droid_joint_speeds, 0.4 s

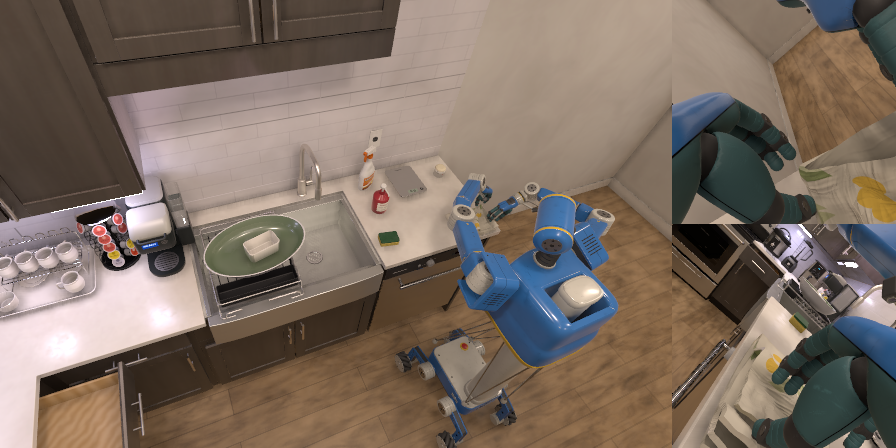R joints 26 77 -35 100 136 -62 -81, 477 -253 981, 3 36 -93, 6 93 36, 36, tips 15 21 124, 21 72 126, 4 73 125. L joints 89 0 -77 39 108 -50 -34, 597 -256 984, 0 -2 -100, -15 99 -2, 37, tips 15 -21 124, 21 -72 125, 4 -73 125. Torso joints 655. Base. Camera -391 1103 2475, 57 -30 -77, -39 -92 7

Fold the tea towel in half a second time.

[0.17, 0.17, -0.03, 0.18, -0.19, 0.04, 0.37, 0.62, 0.000, 0.000, 0.000, 0.000, 0.000, 0.000, 0.000, 0.000, 0.000, 0.01, 0.15, 0.06, 0.25, -0.03, 0.07, 0.11, 0.62, 0.000, 0.000, 0.000, 0.000, 0.000, 0.000, 0.000, 0.000, 0.000, 0.000, 0.000, 0.000, 0.000]
